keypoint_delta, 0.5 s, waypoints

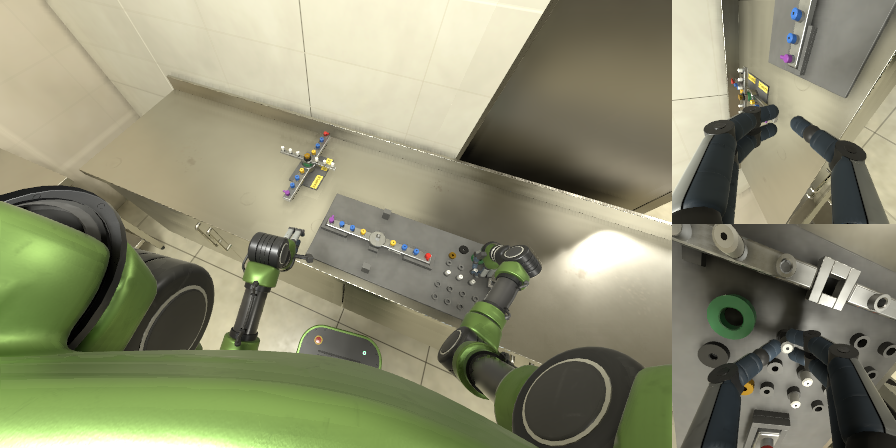R 528 897 291, 0 100 -8, 0 -8 -100, 5, tips 0 -11 145, 12 11 147, -12 11 146. L -125 729 340, 19 64 74, -16 77 -62, 13, tips 0 16 145, 12 -14 146, -12 -14 146. Base. Camera 941, 0 88 48, 100 0 0

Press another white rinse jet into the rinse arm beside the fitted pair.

R542464496500500495504501506t500508497i500494497m500494498 L500500500499503497501496503t500500500i500500500m500500500 B500500500
